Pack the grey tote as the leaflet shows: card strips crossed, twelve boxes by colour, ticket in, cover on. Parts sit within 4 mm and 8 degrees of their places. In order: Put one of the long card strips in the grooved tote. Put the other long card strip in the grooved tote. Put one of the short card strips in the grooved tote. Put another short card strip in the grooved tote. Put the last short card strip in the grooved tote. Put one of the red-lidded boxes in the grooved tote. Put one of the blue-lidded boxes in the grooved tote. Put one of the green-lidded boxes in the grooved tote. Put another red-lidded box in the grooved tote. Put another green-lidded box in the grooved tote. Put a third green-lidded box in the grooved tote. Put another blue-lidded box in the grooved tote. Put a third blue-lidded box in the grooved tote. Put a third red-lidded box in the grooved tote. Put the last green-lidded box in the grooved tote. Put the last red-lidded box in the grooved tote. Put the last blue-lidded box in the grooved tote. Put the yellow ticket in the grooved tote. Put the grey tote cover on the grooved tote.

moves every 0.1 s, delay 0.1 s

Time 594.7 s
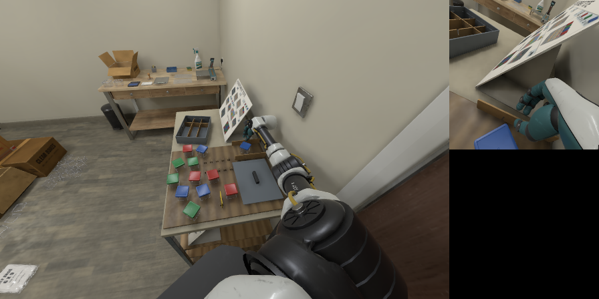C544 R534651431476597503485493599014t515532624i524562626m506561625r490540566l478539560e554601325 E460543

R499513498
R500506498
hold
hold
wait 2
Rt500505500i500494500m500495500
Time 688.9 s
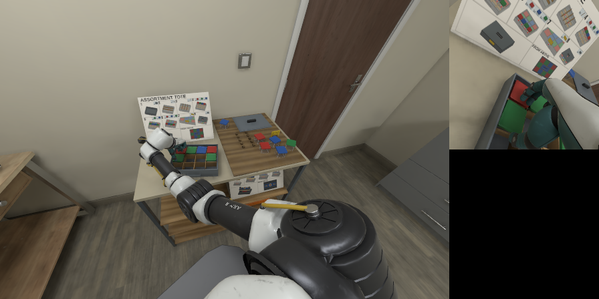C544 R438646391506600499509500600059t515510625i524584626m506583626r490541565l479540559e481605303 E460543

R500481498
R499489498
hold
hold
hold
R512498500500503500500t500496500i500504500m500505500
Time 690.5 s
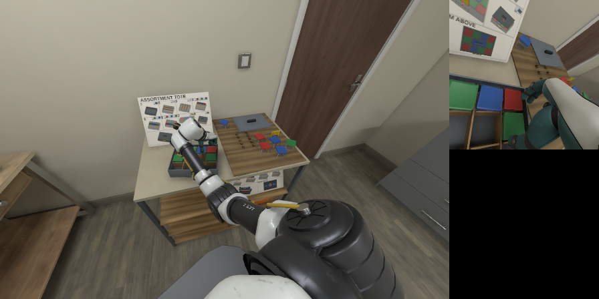C544 R481639396504600498548500587067t515506625i524588626m506588626r490540566l479539559e502617307 E460543

R553496504500515500500
R553496504500515500500
R553497505501514500500
R553497505501514500500
R553497505500515500500
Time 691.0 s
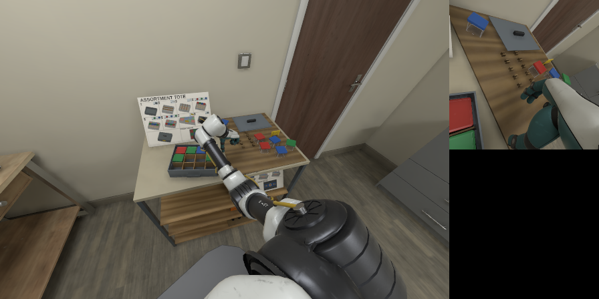C544 R509639399503600499570499572067t515506625i524588626m506588626r490540566l479539559e521618313 E460543

R552496504500515500500
R553496504501515500500
R553496504501514500500
R552496504500514500500
R552496505500515500500
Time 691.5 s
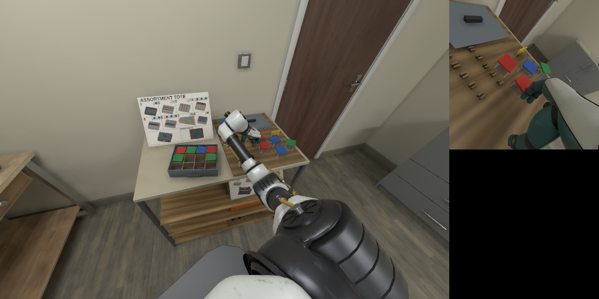C544 R537638402501600499586499551067t515506625i524588626m506588626r490540566l479539559e541614317 E460543

R553497505501515500500
R553497505501514500500
R553496504501514500500
R552496504501514500500
R550496504501514500500
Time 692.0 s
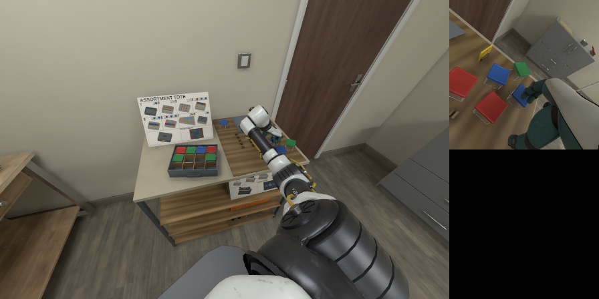C544 R565637405500600499597500526067t515506625i524588626m506588626r490540566l479539559e557605321 E460543

R541497503501512500500
R529497501500508500500
R515497500500504499500
hold
hold
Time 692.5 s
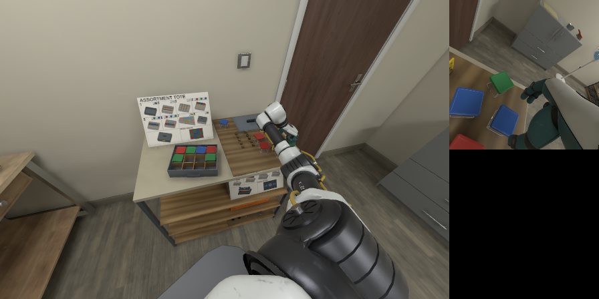C544 R584637407500600500600500508067t515506625i524588626m506588626r490540566l479539559e561598324 E460543

hold
hold
hold
R499507499
R499516499
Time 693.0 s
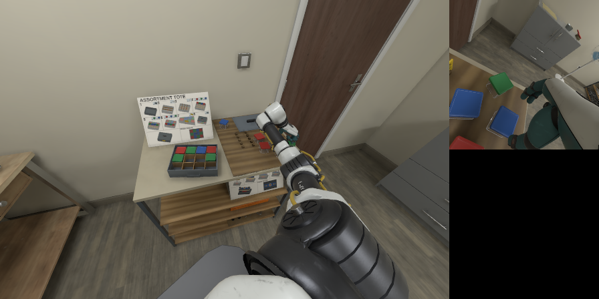C544 R584637408501600500600499508067t515506625i524588626m506588626r490540566l479539559e561598324 E460543

R499522499500499501500
R499523499
R499523498
R499521498
R499516498
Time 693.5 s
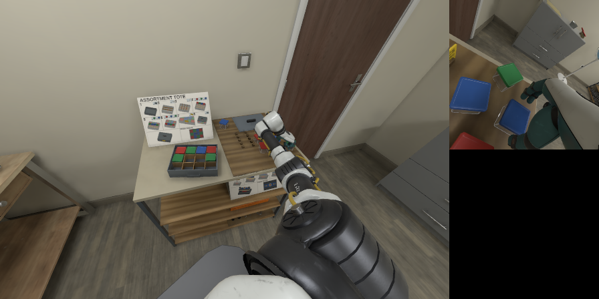C544 R584650408500600499600500509067t515506625i524588626m506588626r490540566l479539559e557601323 E460543

R499512498
R500505499
hold
R499499498
hold
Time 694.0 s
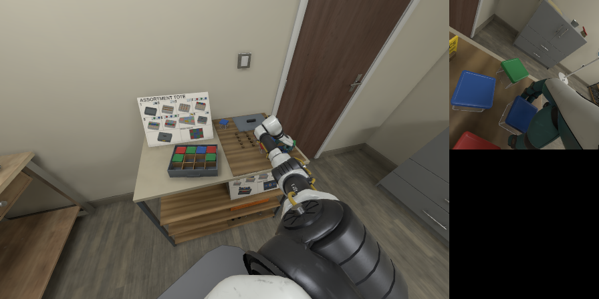C544 R583654408500600500600500509067t515506625i524588626m506588626r490540566l479539559e554603324 E460543

hold
R500497498
hold
R500497498
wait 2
Rt500510500i500490500m500489500
hold
Rt500502499i500500499m500498499
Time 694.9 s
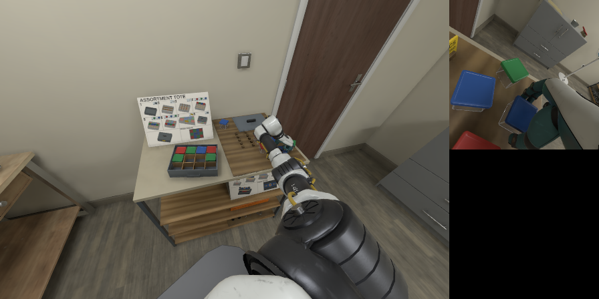C544 R583655408500600500600500509056t515511625i524582626m506582626r490540566l479539559e554603323 E460543

Rt501516498i499494499m500492498r500500498l500500499
Rt502529494i499486498m500486496r500500497l501500497
Rt503537489i499480497m500481495
R499491498t502528493i499485498m500484496r500500497l501501497
R499479498t501519496i499490499m499489498r500500497
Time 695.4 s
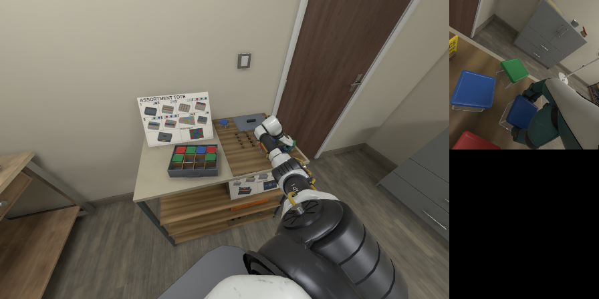C544 R583654408500600500600500509044t515520624i524578625m507578625r491540563l479539557e554603323 E460543

R499467497t501512498i499493499m499492498l500500498
R497459497500499500500t500508499i499496500m499495499r500500497l500500498
R485463496500496500500t500505499i500497499m500496499l500500498
R466476494500490500500t500503500i500499500m500498500r499501497l500501498
R452488492500486500500t500502500r499501499
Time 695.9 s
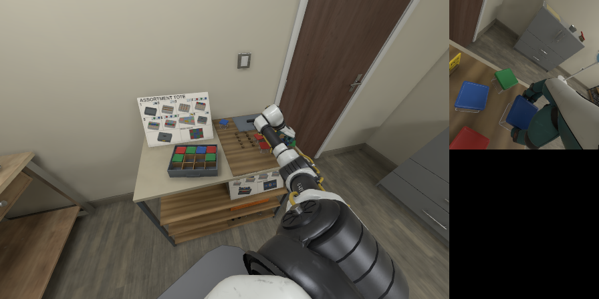C544 R579638407500600500599500513046t515517624i523578625m506578625r491540559l479540553e560600323 E460543

R446495492499484499500t500501500i500500501m500499500r499502500l500501500
R445498492499484499500t500503500i500499500m500498500r500501501
R445499493499484500500t500504499m500497499
R445499493499483500500t500505499i500498499r500501499
R446498493500483500500t500507499i500496499m500495499
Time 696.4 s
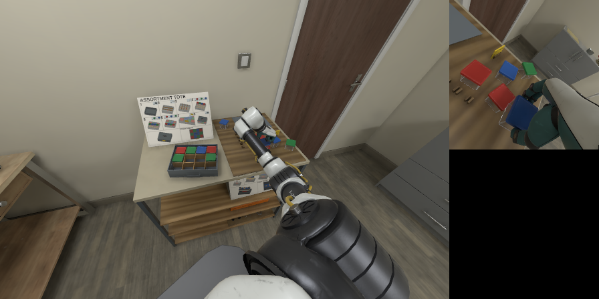C544 R551637404501600499591499541047t515516624i523579625m506578625r490542559l478541553e553609319 E460543

R446498492500484500500t500509499i500495499m500494499l500500499
R445498492500484500500t501510499i500495500r500500499l500501499
R445499492500484500500i500496500r500501498l500501499
R446499492500484499500t501508499i500497500m500495499
R446499492500484499500t500506500
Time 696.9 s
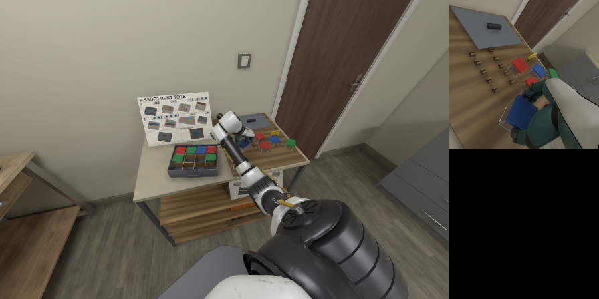C544 R522637400503600499575498566046t515517624i524578625m506577625r490543557l478542552e535617315 E460543

R446498492499484500500t500505500i500498500m500496500r500499500
R446498492499483500500t500505500m500497500r500499501l501499501
R447498493500483500500t500504500i500499500r500499502
R446499492500484500500t500503500m500498499r500499503l501499502
R446498492500484500500i500499500r500499503l500499503
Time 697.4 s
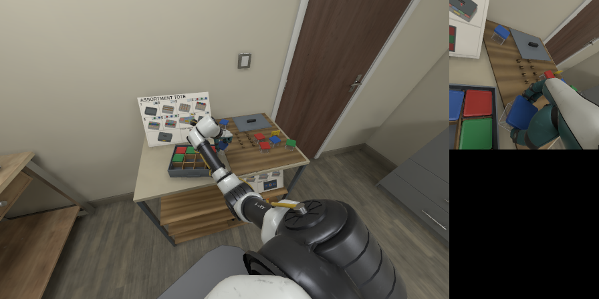C544 R494637397504600499552498586047t515516625i524578625m506577626r490542558l479541552e514619310 E460543

R446498492500484500500t500502500r500499503
R447498492500484499500t500504500l500499502
R446498492500484499500t500505499
R447498492500484500500t501507499m500497500l501500500
R452499492500485500500t500506499i499498500r500501499l501501499
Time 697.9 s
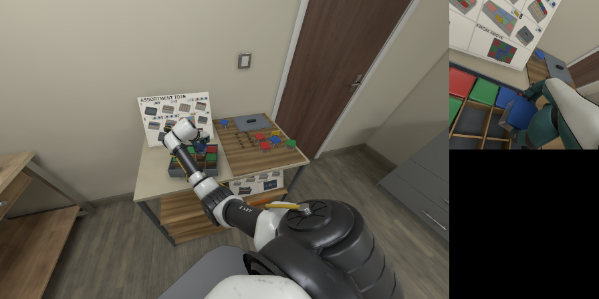C544 R466637394506600500525499597047t515516624i524578625m506578625r490541561l478539556e496616304 E460543

R463498494500489500500
R477498496500493501500t500504500
R490498497i500498500
R498499498t500503500
hold
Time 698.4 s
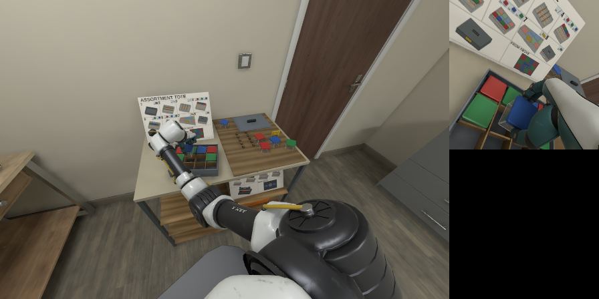C544 R452637392506600500510499599047t515516624i523578626m507577626r490542560l479540555e488612302 E460543

Rt500503500i500499500r500499501l500500501
Rt500502500m500498500
Rr500499501l500499501
R500499499r500500501l500499501
Rm500498499
Rr500500501
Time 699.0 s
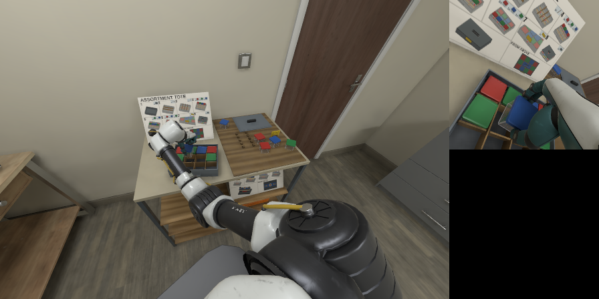C544 R452637392505600500510499599048t515515625i524578626m507577626r490541562l479540556e488612302 E460543

R500498499l500500501
Rt501504500
R500500499t501505499l501500500
R501509499500499501500t500505499m500497499r500500499l501501499
R502519498500498502500
